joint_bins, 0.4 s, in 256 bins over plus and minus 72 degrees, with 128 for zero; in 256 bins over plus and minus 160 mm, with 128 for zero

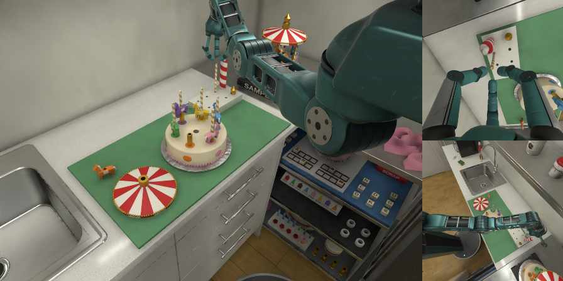R joints 27 76 40 -12 -74 -163, 669 -325 201, 5 -4 -100, -71 70 -7, 22, tips 0 -19 152, 16 9 152, -17 10 152. Torso joints 666. Base. Camera -10 409 654, 52 -54 -66, -71 -70 2

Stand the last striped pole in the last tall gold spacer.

128 125 127 128 132 129 38 128 128 128 128 128 128 128 128 128 128 128 128 128
